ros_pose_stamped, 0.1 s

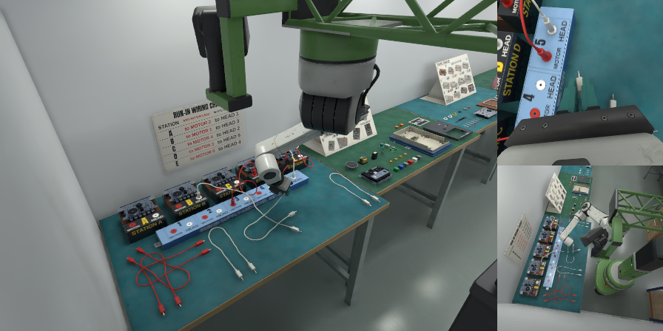R 684 -170 64, 19 -53 -83, -94 -33 0, 12. Base. Camera -74 448 812, 73 -43 -53, -54 -84 -5
pose: {position: {x: 0.6841, y: -0.1703, z: 0.0645}, orientation: {x: 0.778, y: -0.554, z: 0.241, w: 0.170}}
gripper: {position: 0.0120}
base: {forward: 0.0000, left: 0.0000, turn_left: 0.000}

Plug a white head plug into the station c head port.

pose: {position: {x: 0.6893, y: -0.1724, z: 0.1150}, orientation: {x: 0.772, y: -0.597, z: 0.173, w: 0.134}}
gripper: {position: 0.0000}
base: {forward: 0.0000, left: 0.0001, turn_left: 0.000}
